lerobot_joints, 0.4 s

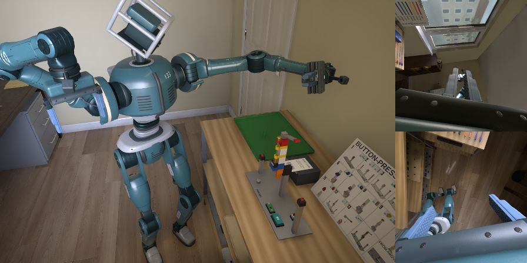R joints 2 132 26 98 -43 105 -156, 328 -351 548, 0 0 -100, 0 -100 0, 110. L joints 104 49 -108 43 24 86 -17, 597 303 551, 18 -96 21, -32 15 94, 14. Torso joints 456. Base. Camera 1025 -483 916, -66 50 -56, 63 78 -4
{"right_j1.pos": 2.0, "right_j2.pos": 132.0, "right_j3.pos": 25.5, "right_j4.pos": 98.1, "right_j5.pos": -42.7, "right_j6.pos": 104.7, "right_j7.pos": -156.2, "right_grip.pos": 100, "left_j1.pos": 103.7, "left_j2.pos": 48.6, "left_j3.pos": -108.2, "left_j4.pos": 43.3, "left_j5.pos": 24.0, "left_j6.pos": 86.1, "left_j7.pos": -16.5, "left_grip.pos": 12, "t1.pos": 456.1, "forward.pos": 0.0, "left.pos": 0.0, "turn_left.pos": 0.0}

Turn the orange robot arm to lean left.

{"right_j1.pos": 2.0, "right_j2.pos": 131.9, "right_j3.pos": 25.5, "right_j4.pos": 98.1, "right_j5.pos": -42.7, "right_j6.pos": 104.7, "right_j7.pos": -156.2, "right_grip.pos": 100, "left_j1.pos": 107.2, "left_j2.pos": 59.9, "left_j3.pos": -109.6, "left_j4.pos": 66.6, "left_j5.pos": 23.9, "left_j6.pos": 66.9, "left_j7.pos": -15.6, "left_grip.pos": 48, "t1.pos": 456.1, "forward.pos": 0.0, "left.pos": -0.1, "turn_left.pos": 0.0}
